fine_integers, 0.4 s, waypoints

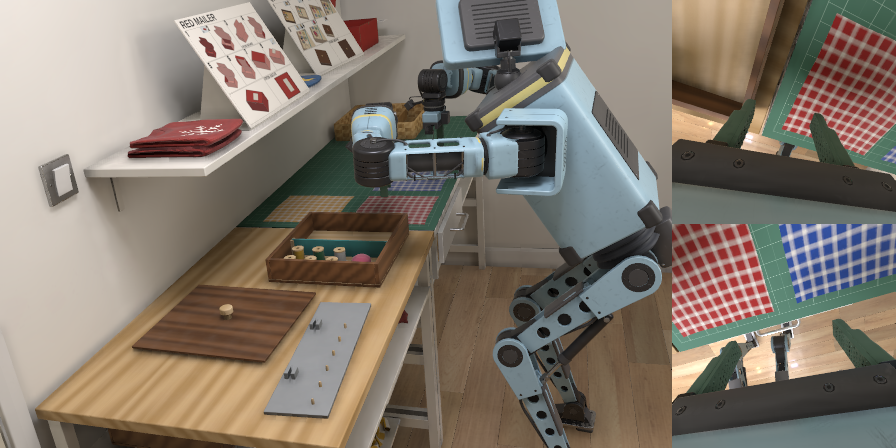R 400 -219 154, 1 0 -100, 0 -100 0, 110. L 475 72 123, 0 -1 -100, 20 -98 1, 66. Base. Camera -120 1773 749, 38 -85 -37, -92 -36 -11
40029,-21880,15354,-31379,-29,-116,11000,47492,7201,12303,31197,3203,-1,6621,0,0,0

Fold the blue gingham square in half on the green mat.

39919,-21881,15328,-31368,-37,-78,11000,47521,7191,12337,31174,3298,69,6621,630,-7088,68
